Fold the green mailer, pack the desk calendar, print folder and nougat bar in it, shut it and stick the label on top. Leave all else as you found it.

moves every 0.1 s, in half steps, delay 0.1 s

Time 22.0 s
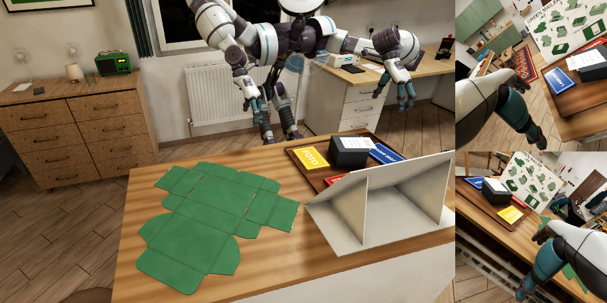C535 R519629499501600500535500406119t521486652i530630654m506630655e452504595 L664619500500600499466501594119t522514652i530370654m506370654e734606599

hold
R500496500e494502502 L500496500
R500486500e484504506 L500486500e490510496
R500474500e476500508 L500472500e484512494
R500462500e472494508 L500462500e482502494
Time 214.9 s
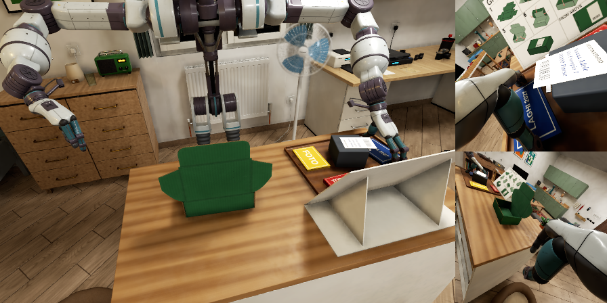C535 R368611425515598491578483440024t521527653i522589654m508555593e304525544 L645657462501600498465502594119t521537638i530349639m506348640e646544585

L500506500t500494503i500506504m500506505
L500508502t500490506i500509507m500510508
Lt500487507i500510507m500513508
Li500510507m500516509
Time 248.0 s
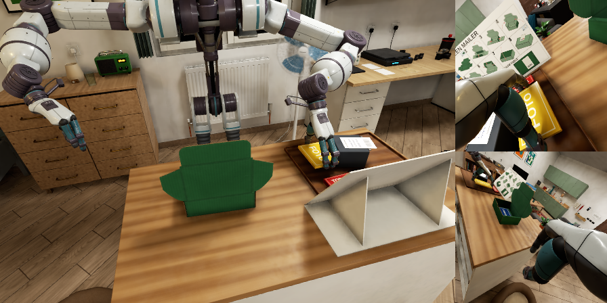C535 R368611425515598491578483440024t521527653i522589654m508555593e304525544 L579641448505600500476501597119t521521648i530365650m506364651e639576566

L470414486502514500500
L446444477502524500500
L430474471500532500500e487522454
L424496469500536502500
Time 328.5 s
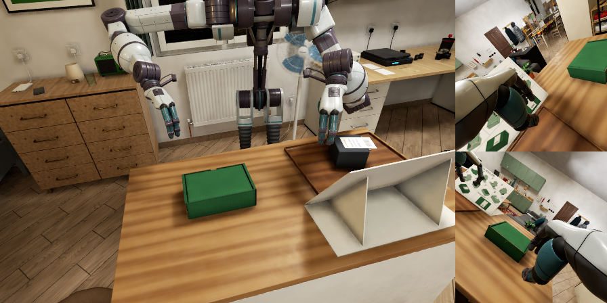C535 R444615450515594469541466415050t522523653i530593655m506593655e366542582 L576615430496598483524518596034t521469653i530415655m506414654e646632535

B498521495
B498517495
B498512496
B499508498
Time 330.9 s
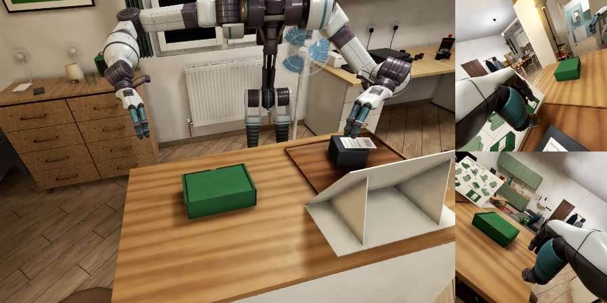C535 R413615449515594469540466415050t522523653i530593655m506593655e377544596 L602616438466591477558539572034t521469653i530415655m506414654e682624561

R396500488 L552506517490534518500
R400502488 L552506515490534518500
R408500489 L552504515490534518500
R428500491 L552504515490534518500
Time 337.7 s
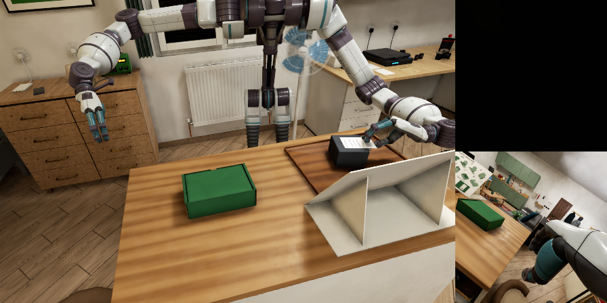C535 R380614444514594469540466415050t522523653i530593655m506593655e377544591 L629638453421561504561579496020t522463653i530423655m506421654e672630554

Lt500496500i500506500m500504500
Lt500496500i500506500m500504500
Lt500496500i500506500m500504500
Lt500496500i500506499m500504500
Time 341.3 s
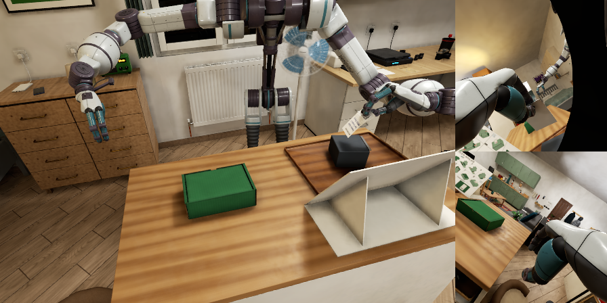C535 R380613444514594469540466415050t522523653i530593655m506593655e377544591 L618606453421562504561579496000t519450652i525436654m505434654e675627551

L410504473500488500500
L396504468500486500500e460526489
L393502466500486500500t502475489i497519491e458524485
L393504466500484500500e454526485
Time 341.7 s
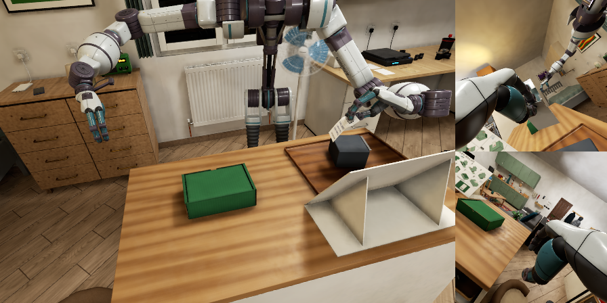C535 R380614444514594469540466415050t522523653i530593655m506593655e377544591 L601607447421562499562579501000t523450652i533437654m505434654e668631549

L393506466500484502500e448526485
L393506466498484502500
L393504466498484500500
L390504468498484500500
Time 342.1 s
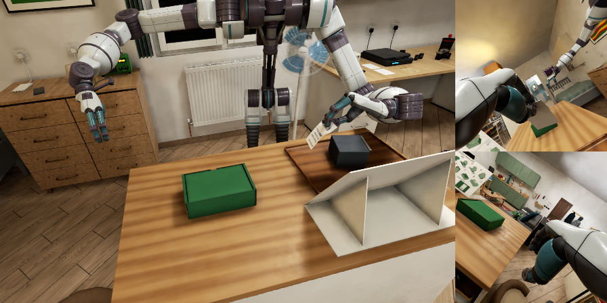C535 R380613444514594469540466415050t522523653i530593655m506593655e377544591 L579608440422562491561579507000t522450652i530437654m505434654e657636544

L390504468498484500500
L391504466500484500500
L393504466500484500500
L393506466498484502500
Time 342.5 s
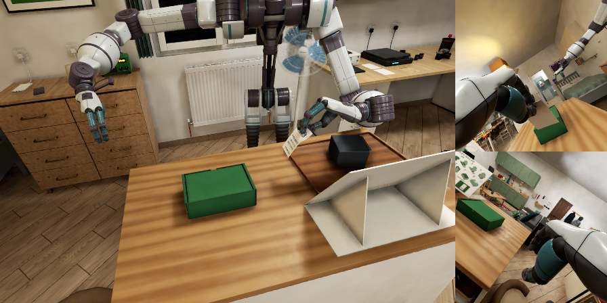C535 R380614444514594469540466415050t522523653i530593655m506593655e377544591 L556609432423562483561578514000t522450652i530437654m505434654e646639539

L391506466498484500500
L391504466498484500500
L390502468498484500500
L390506468500484500500e448498471
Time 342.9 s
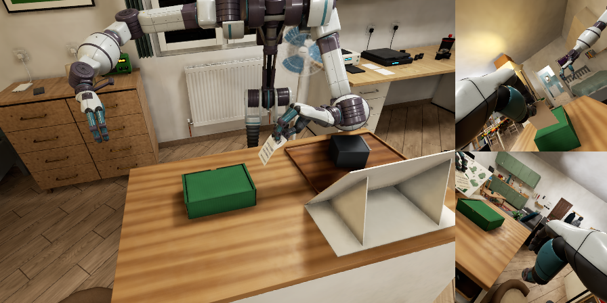C535 R380613444514594469540466415050t522523653i530593655m506593655e377544591 L531610424426562474558579520000t522450652i530437654m505434654e628642533

L391504466500486500500e467486459
L393504466498486500500e479478452
L393506466498484500500e479474450
L394506468498484500500e483468442
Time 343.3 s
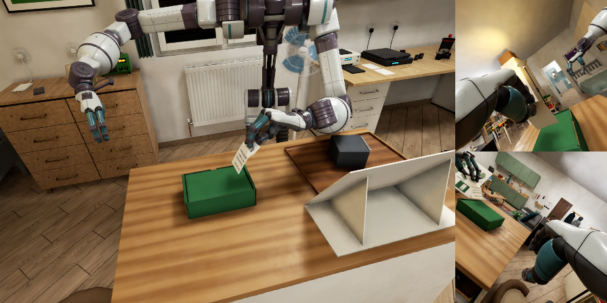C535 R380613444514594469540466415050t522523653i530593655m506593655e377544591 L511611417428562469557579525000t522450652i530437654m505434654e623639525

L400504470500486500500e485462440
L422508477500488500500t502475490e483470452
L446502483
L474502492498496500500
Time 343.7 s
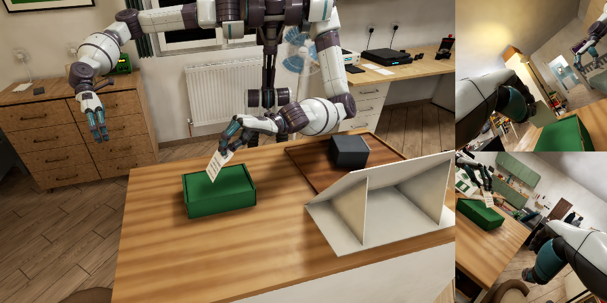C535 R380614444514594469539466415050t522523653i530593655m506593655e377544591 L491612410431562462554578530000t522450652i530437654m505434654e620632513

L490500498
L500500500
hold
hold
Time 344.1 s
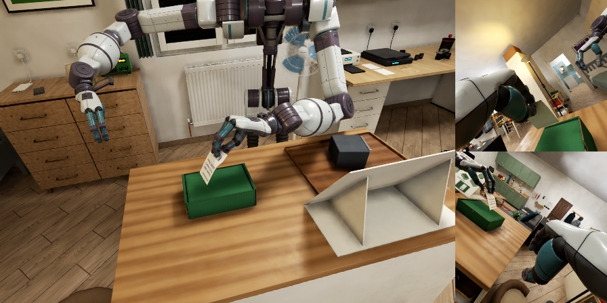C535 R380613444514594469540466415050t522523653i530593655m506593655e377544591 L487612409432562460554579531000t522450652i530436654m505434654e617632512

hold
Le520488486
Lt501476489i499520490e549462465
Le565442449
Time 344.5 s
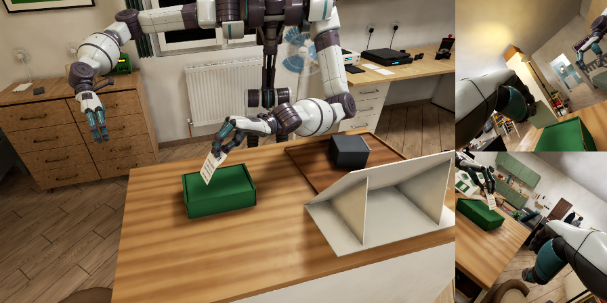C535 R380614445514594469539466415050t522523653i530593655m506593655e377544591 L487612409432562460554579531000t522450652i530437654m505434654e618631512

Le563436447
Le553440453
Le543444459
L498498500e535448465
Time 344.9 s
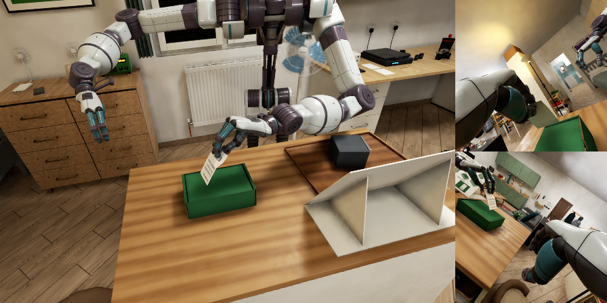C535 R380613444514594469540466415050t522523653i530593655m506593655e377544591 L488612409432562460553579531000t522450652i530437654m505434654e632617500

Le526456470
Le520462474
Le518466478
Le514472482
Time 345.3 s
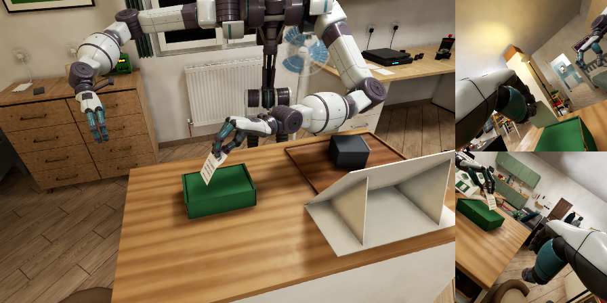C535 R380614444514594469540466415050t522523653i530593655m506593655e377544591 L488612409432562460553579531000t522450652i530437654m505434654e635611496

Le512476486
Le510478488
Le508478488
Le508480488
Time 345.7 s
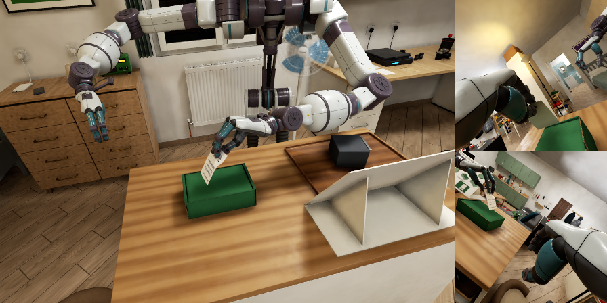C535 R380613444514594469540466415050t522523653i530593655m506593655e377544591 L487612409432562460553579530000t522450652i530437654m505434654e638605492

Le508482490
Le506484490
Le506482490
Le506484492
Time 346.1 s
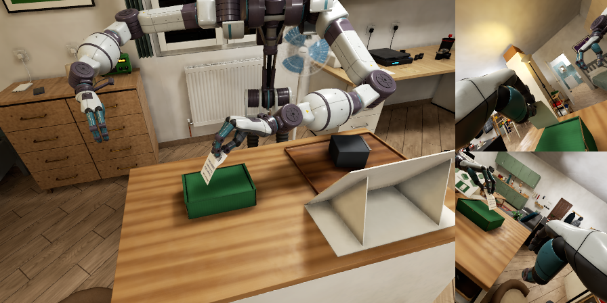C535 R380614444514594469540466415050t522523653i530593655m506593655e377544591 L487612409432562460554579531000t522450652i530437654m505434654e639601490

Le506484492
Le506482492
Le506482490
Le506480490
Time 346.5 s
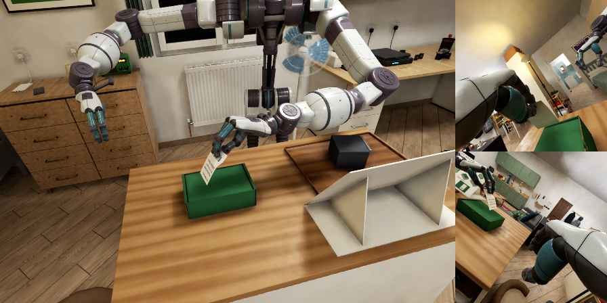C535 R380614444514594469540466415050t522523653i530593655m506593655e377544591 L487612409432562460554579530000t522450652i530437654m505434654e640599489

Le506480490
Le504480490
Le504484492
hold
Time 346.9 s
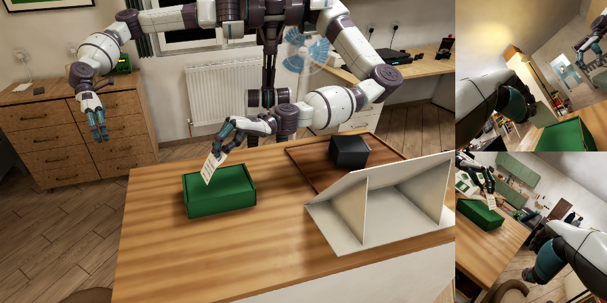C535 R380614444514594469540466415050t522523653i530593655m506593655e377544591 L487612409432562460554579531000t522450652i530437654m505434654e641595487

hold
Lt500476490i498520490
hold
L500500500500498500500
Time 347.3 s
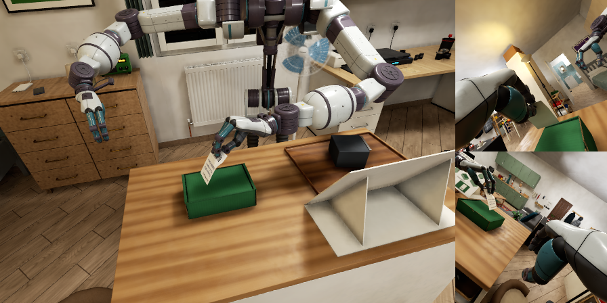C535 R380614444514594469540466415050t522523653i530593655m506593655e377544591 L487612409432562460554579531000t522450652i531437654m505434654e641594486

L498500502500494500500
L498500502500488500500t500479492i498518491m501508496e500494498
L496500504500478500500t499485495i498514493m501506497
L494498504500470500500t500483494i500516493m501507497e490494492
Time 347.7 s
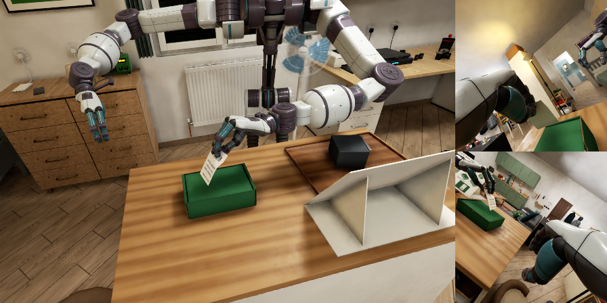C535 R380613444514594469540466415050t522523653i530593655m506593655e377544591 L487612409435562456552579534000t520451652i528437654m505434654e641594486

L492502508500466500500t502480492i501518492m501508496e482500492
L492500504500464500500t502476491i498518491e472508494
L492498504500462500500t502474489m501510495e464516497
L490500506500462498500i496517491e456524499
